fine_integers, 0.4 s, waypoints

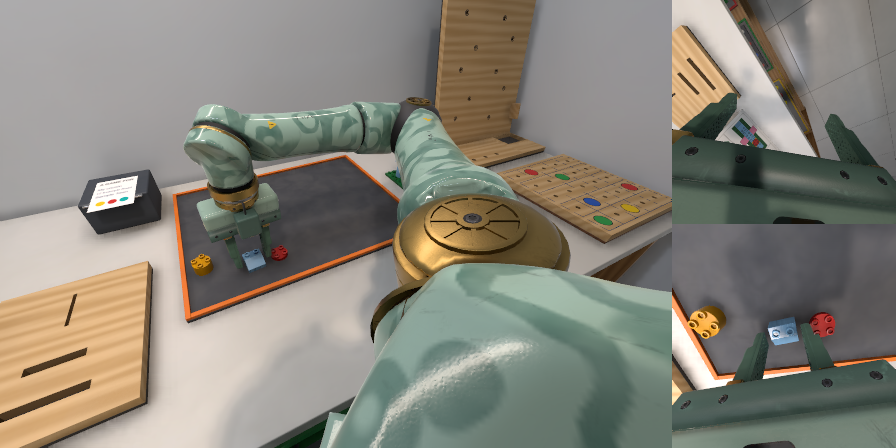R 451 -373 31, 1 -1 -100, -66 -75 0, 42. L 511 110 236, 1 0 -100, 0 100 0, 110. Base. Head -73 39. Camera 207 -82 389, 23 -74 -64, -96 -29 0
45111,-37257,3131,29370,-11044,153,4188,51071,11012,23589,-36,31360,-60,11000,0,0,0,-12728,6882

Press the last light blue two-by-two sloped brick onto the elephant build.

45126,-37243,2593,29374,-11055,186,4188,51051,11006,23602,-36,31359,-57,11000,-17,-4,1,-12725,6881
